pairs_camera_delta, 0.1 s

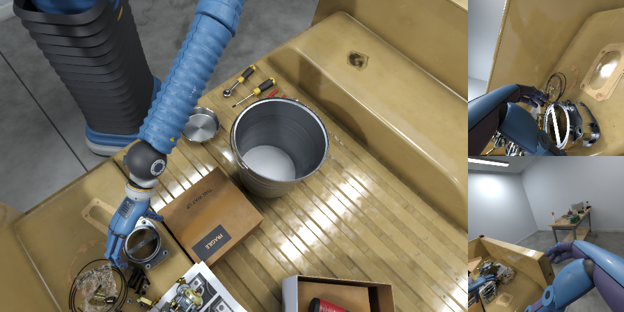R -689 -253 612, 70 64 31, -52 75 -41, 116, tips 15 -27 139, 23 111 142, 6 111 142, -11 111 137. L -238 208 779, 11 68 72, 61 -62 49, 116, tips 15 27 139, 23 -111 142, 6 -111 142, -11 -112 137. Camera 1016, 6 -43 -90

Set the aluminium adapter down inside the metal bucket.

R: position x=+0 y=+0 z=+0 rotation rx=-0.1 ry=+0.0 rz=-0.1 | L: position x=+1 y=+13 z=+16 rotation rx=-0.2 ry=+0.0 rz=+0.0
